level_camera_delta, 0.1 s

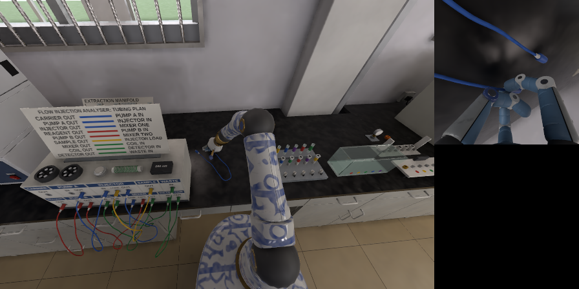R -47 735 638, -36 86 36, -60 -51 62, 14, tips 0 29 102, 8 0 128, -8 0 128. Base. Head -5 47. Camera 748, 0 73 68, 100 0 0

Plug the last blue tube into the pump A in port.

R503463496501502501499t500500500i484500488m515499488 B500500500
